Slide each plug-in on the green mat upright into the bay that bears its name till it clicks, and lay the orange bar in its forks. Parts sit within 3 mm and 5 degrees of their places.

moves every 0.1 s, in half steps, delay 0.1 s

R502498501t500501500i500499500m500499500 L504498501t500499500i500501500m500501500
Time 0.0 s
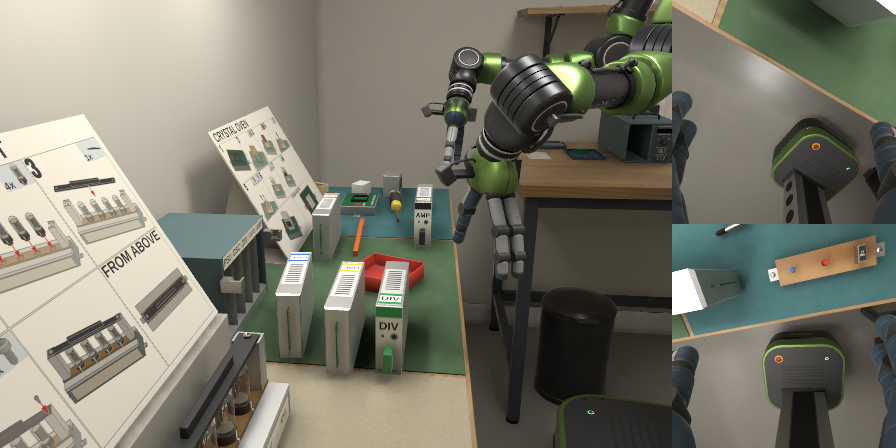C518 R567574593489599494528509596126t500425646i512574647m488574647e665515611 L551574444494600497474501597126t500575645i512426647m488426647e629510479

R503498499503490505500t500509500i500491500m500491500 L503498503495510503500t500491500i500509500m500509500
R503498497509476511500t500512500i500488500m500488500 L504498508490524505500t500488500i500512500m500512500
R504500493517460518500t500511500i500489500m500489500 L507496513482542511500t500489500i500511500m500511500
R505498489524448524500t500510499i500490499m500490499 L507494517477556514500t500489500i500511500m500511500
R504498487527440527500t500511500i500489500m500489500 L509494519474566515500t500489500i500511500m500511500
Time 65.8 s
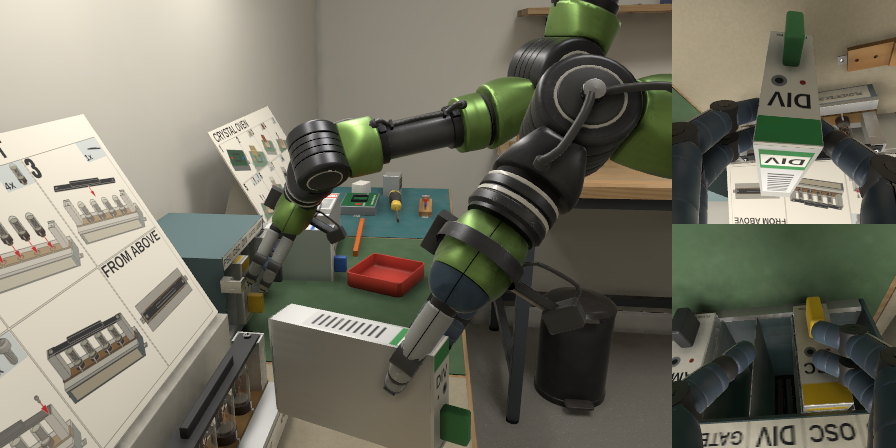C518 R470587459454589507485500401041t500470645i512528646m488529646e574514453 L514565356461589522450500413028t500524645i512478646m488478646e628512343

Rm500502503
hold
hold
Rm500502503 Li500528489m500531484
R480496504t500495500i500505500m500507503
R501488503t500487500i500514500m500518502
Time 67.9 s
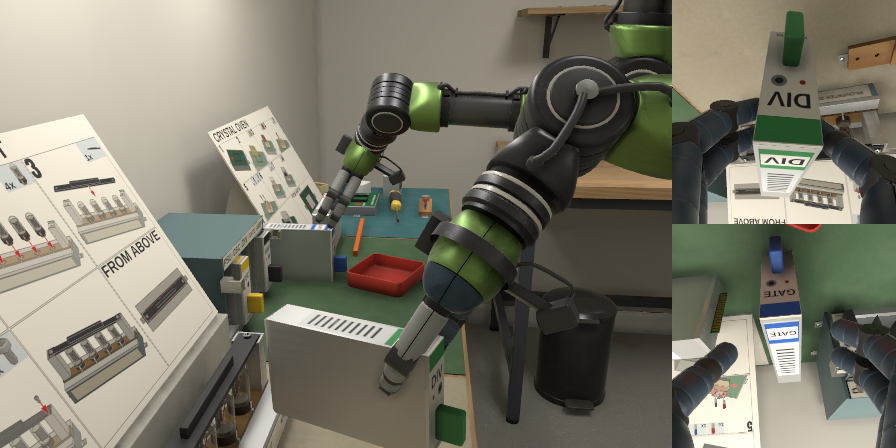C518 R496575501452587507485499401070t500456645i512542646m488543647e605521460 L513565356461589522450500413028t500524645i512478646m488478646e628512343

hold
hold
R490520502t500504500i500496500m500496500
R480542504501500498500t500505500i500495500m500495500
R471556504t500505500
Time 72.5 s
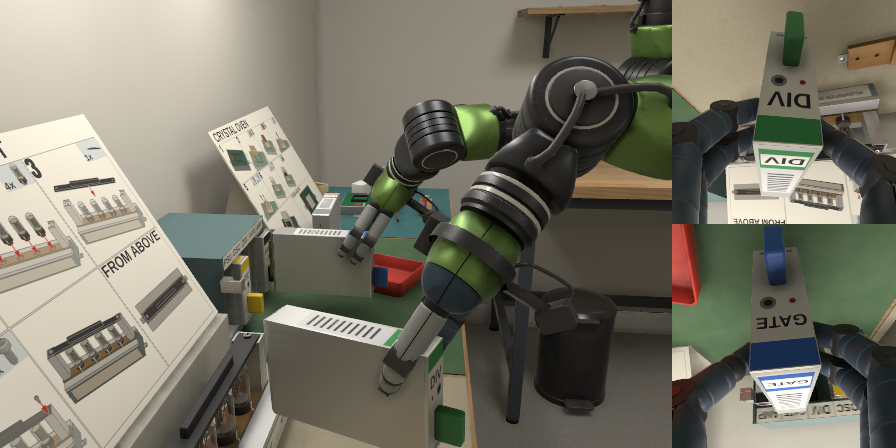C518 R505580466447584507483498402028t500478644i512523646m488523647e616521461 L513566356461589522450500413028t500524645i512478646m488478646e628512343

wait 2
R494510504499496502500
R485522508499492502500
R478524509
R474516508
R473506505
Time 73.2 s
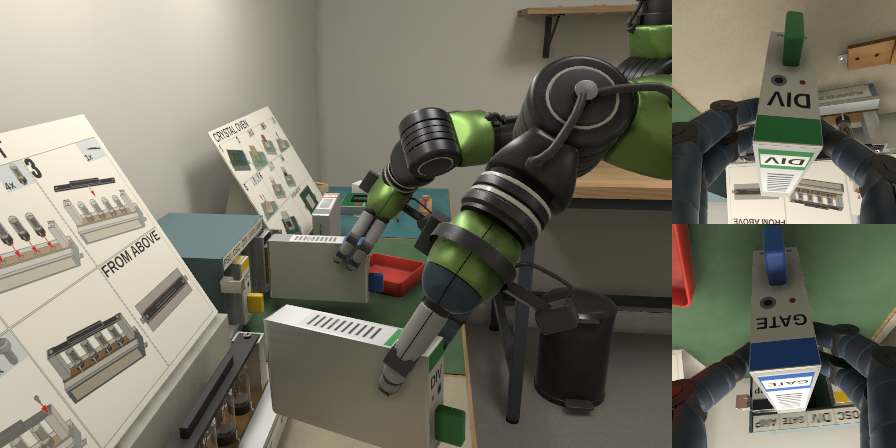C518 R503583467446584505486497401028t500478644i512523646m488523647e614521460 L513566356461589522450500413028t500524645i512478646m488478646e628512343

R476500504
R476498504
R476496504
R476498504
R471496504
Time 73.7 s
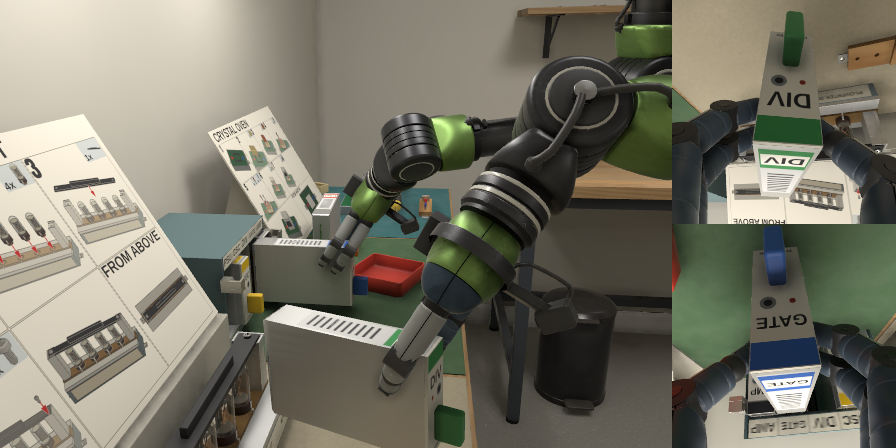C518 R497585468446584505486497401028t500478644i512523646m488523647e608521459 L513566356461589522450500413028t500524645i512478646m488478646e628512343

R467496504t500533484m500469485
R460496505
R452496508
R445496509
R440496509
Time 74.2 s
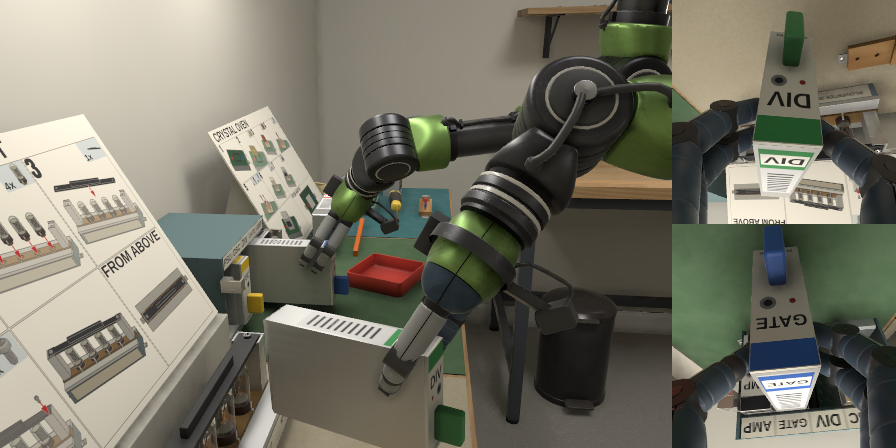C518 R488585469446584505486497401028t500478644i512523646m488523647e600521458 L513566356461589522450500413028t500524645i512478646m488478646e628512343

R441496508
R459496507
hold
hold
hold
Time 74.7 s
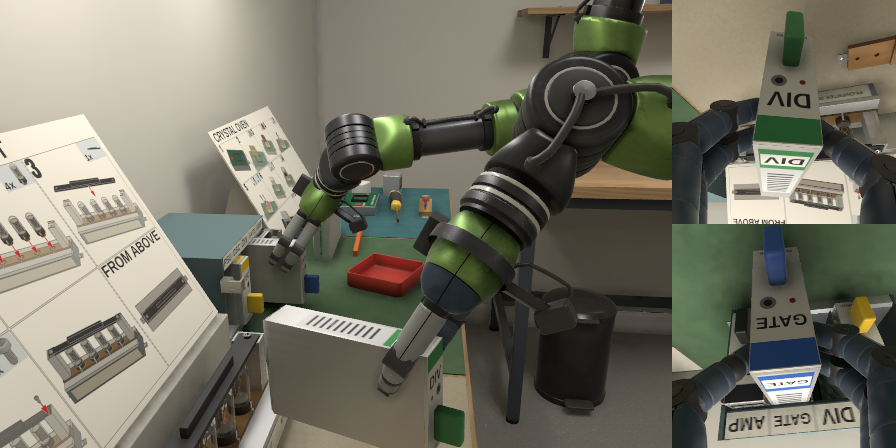C518 R477585471446584505486497401028t500478644i512523646m488523647e589519458 L512566356461589522450500413028t500524645i512478646m488478646e628512343

hold
R503496499
hold
R503496499
hold
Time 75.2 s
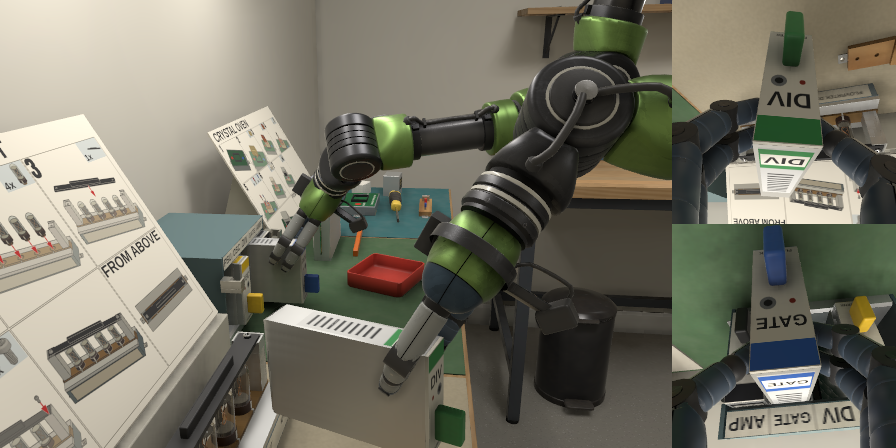C518 R477584471446584505486497401028t500478644i512523646m488523647e589519458 L513566356461589522450500413028t500524645i512478646m488478646e628512343

hold
R503498499t500525490i500478492m500476490
Rt500509498i500492498m500491498
Rt500499500i500501500m500501500
Rt500498500i500502500m500502500
Rt500497499i500503500m500503499
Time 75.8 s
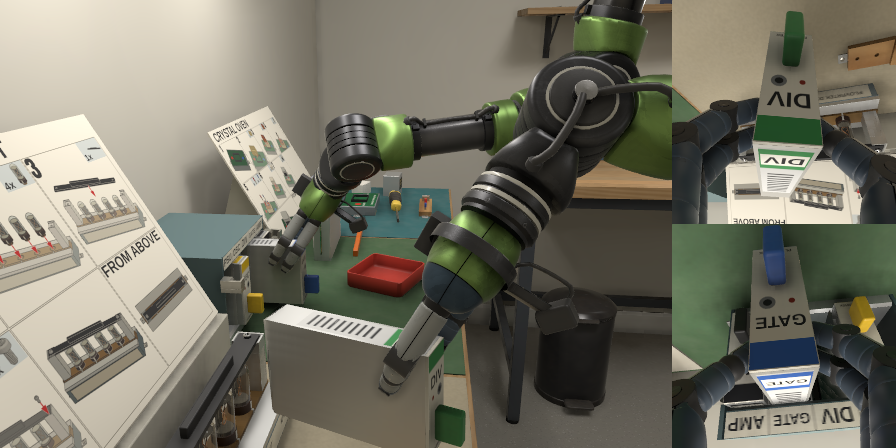C518 R477585471446584505486497401031t500476645i512524646m488524647e589519458 L513566356461589522450500413028t500524645i512478646m488478646e628512343

Ri500503500m500503500
Rt500498500m500503500
Rm500504500
R504500500t500498501i500502500m500502500
R511498501
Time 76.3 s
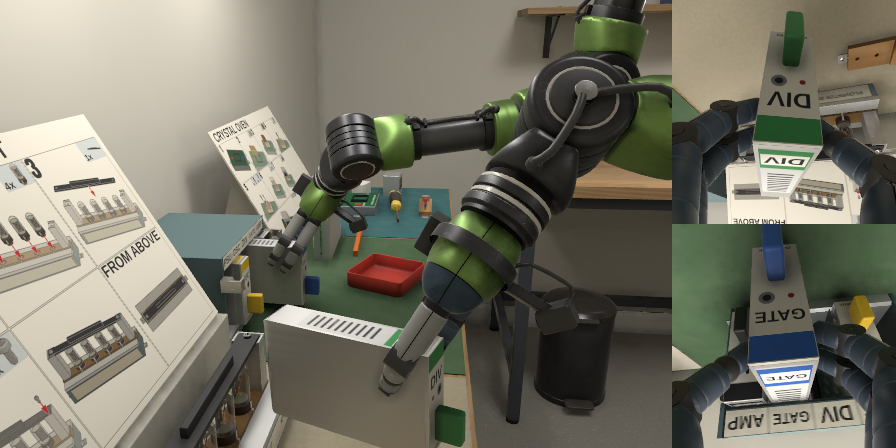C518 R477584470446584505486497401039t500472644i512527646m488528647e589519458 L513566356461589522450500413028t500524645i512478646m488478646e628512343

R521496499t500498501
R542494495
R563492492
R577494492499504497500
R576498498500508496500
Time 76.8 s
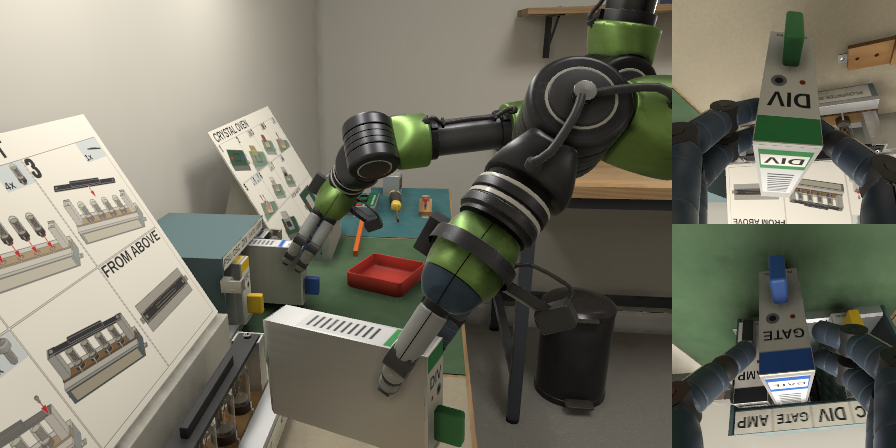C518 R485584470446584505486497401042t500470645i512529646m488529647e595520458 L513566356461589522450500413028t500524645i512478646m488478646e628512343

R556506508501516494500
R533512520502522490500
R510514525501526489500
R497512525501524489500
R477508520
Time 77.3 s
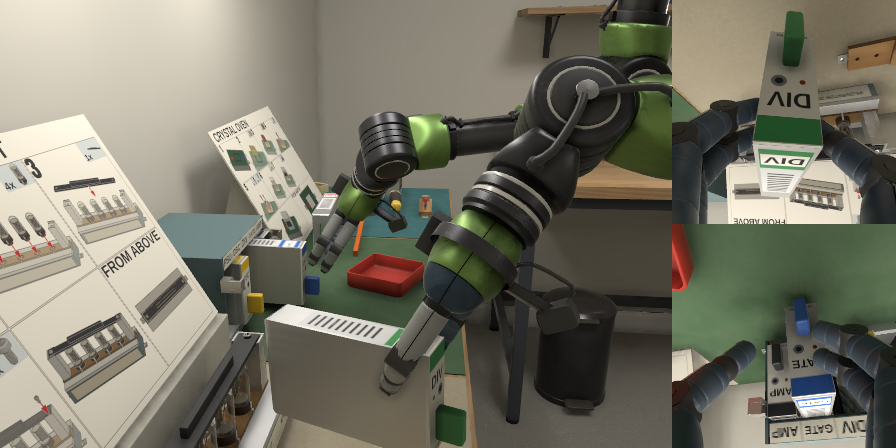C518 R494585472452587513472499404042t500470645i512529646m488529647e601521458 L513566356461589522450500413028t500524645i512478646m488478646e628512343

R458502514
R447498510
R442498510500502500500
R440498509
R440498509m500501500
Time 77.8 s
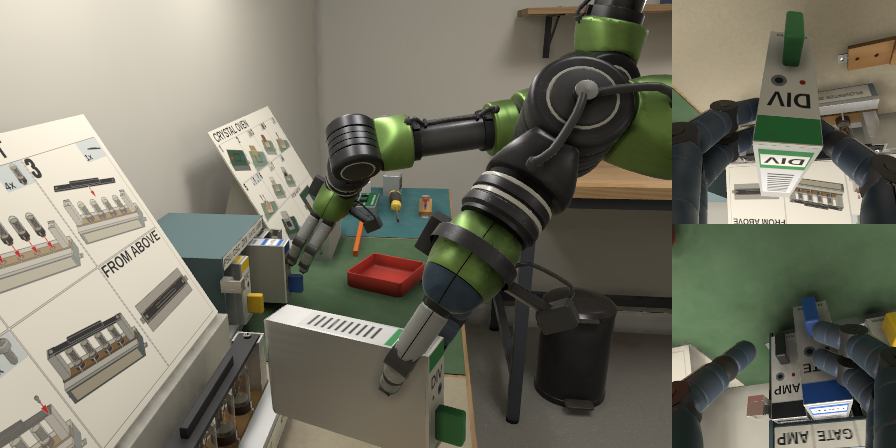C518 R484586476455588515468500405042t500470645i512529646m488529647e589519458 L513566356461589522450500413028t500524645i512478646m488478646e628512343

R448498507
R459498507
R469498505m500501500
R469496505
R468496507
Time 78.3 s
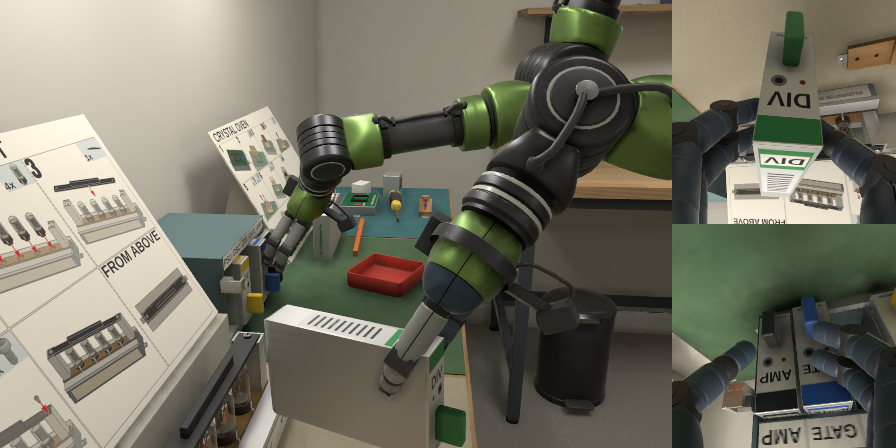C518 R475587477456588515468500405041t500470645i512529646m488527646e578516457 L513565356461589522450500413028t500524645i512478646m488478646e628512343

R468496507m500503501
R470496508m500504502
Rm500505502
R477496507m500505503
Rm500506503
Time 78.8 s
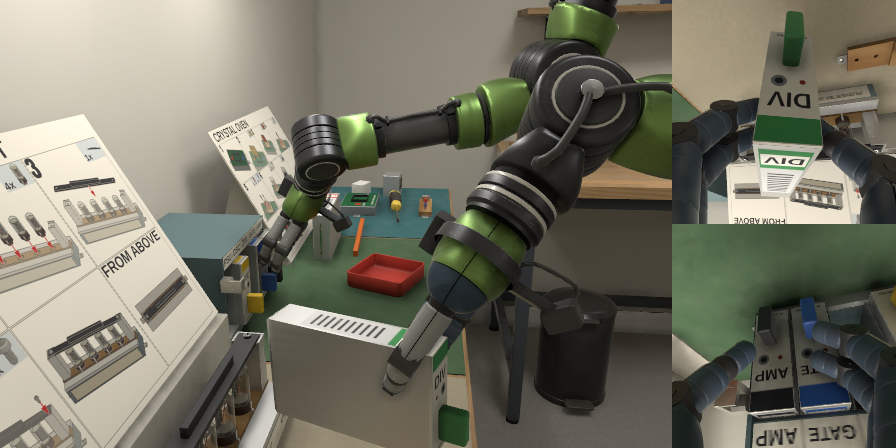C518 R474587477456589514469500405041t500470645i512529646m488527645e575515457 L513565356461589522450500413028t500524645i512478646m488478646e628512343

Li500527490
Rm500507504
Rm500508504
R480494504500502504500t500495500i500504500m500513504 L491498500501500498500
R500484496500496504500t500487500i500513500m500524502 L473492487500494487500
R523474484500488504500t500486500i500514500m500528501 L455484470497488474500
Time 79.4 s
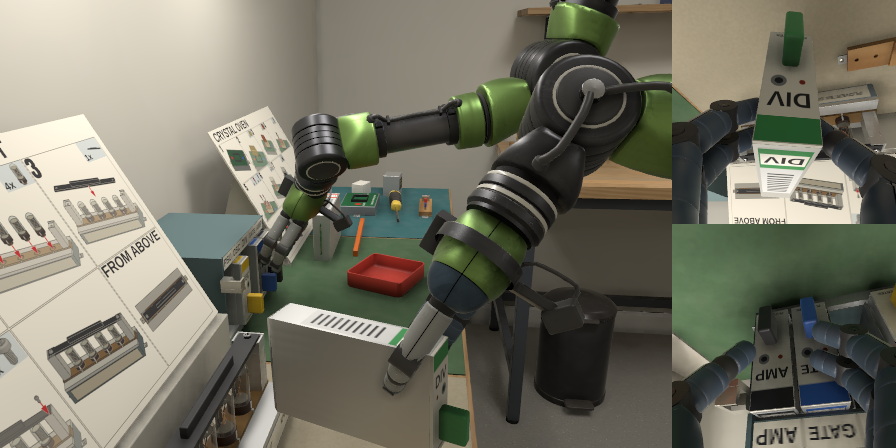C518 R474587477456589514470500405041t500469646i512529646m488526646e576515457 L513565356461589522450500413028t500523645i512478646m488478646e628512343

R532462464499474502500t500490500m500529499 L445466439498484466500
R539460450500464500500i500505500m500516498 L450456413503482466500
R529456438500456500500m500497499 L471452387505480480500
R517458435499454502500m500490500 L491460374503480499500
R506462436499454502500m500489500 L502472368499478513500
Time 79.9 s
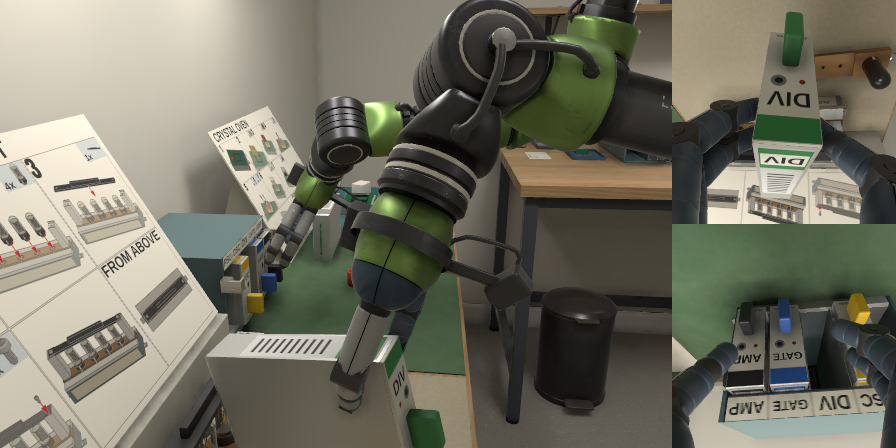C518 R478580469453588505489500401075t500456646i512543646m488554646e588519457 L503559342478596520461510408028t500523645i512478646m488478646e608519351

R497468437499452502500 L500482368497478521500
R491474438499452502500 L497492370497478525500
R489480439499452502500 L494498376496478527500
R489484439500454500500 L496502392496480527500
R489484439500454500500 L498502411498484523500
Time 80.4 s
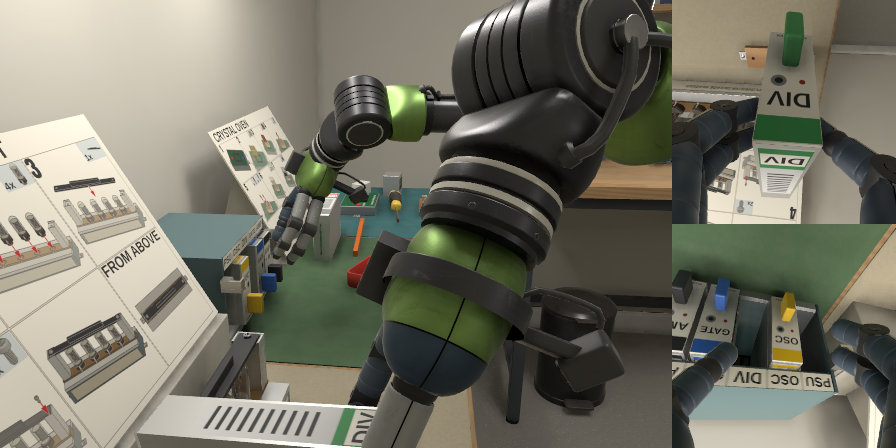C518 R478573454454588488525500403070t500456646i512543646m488543646e593520457 L502556314463592515475506403028t500523645i512478646m488478646e604519357

R491486440499452502500 L502502444499490517500
R491490440497452501500
R491494440497452501500
R489496439499454502500
R489496439499454502500
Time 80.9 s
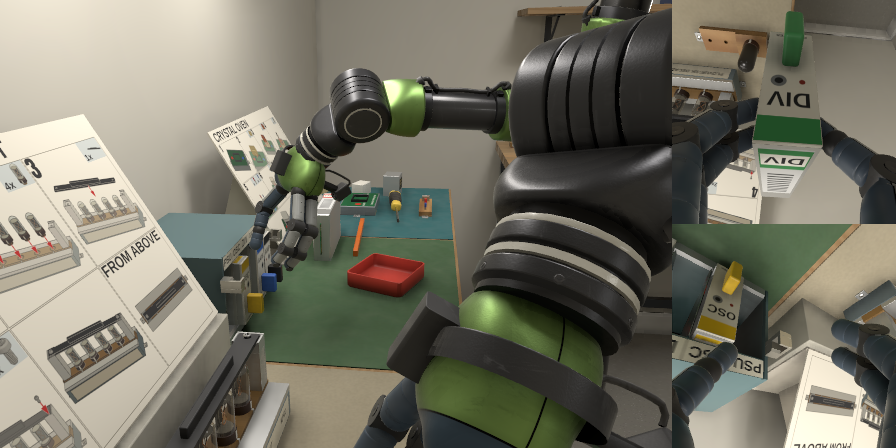C518 R475571440461588472558499418070t500456646i512543646m488543646e592520457 L501557301453587511482503402028t500523645i512478646m488478646e602520359

R489496439499452502500
R489496439498452499500
R489498439498452499500 L503496499499500502500
R487496439499454502500
R489500439499454502500
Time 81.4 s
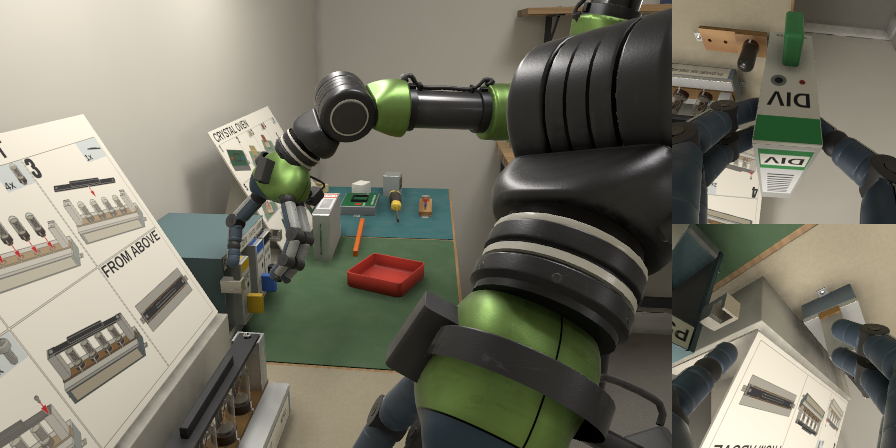C518 R472570426474588460583499444070t500456646i512543646m488543646e586518455 L501557301453587511482503402028t500523645i512478646m488478646e602520359

R490498442499454502500
R490498447497456501500
R494498457497462501500
R495498469499470502500
R499498484500480500500
